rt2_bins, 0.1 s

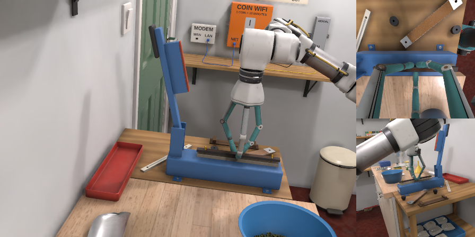R 502 156 80, 0 0 -100, -93 36 0, 12, tips 0 -11 199, 8 2 198, -15 9 200. Camera 439 1080 545, 23 -89 -39, -96 -28 8

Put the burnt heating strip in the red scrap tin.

0 127 128 133 128 128 128 255 128 128 128 128 129 128 128 128 128
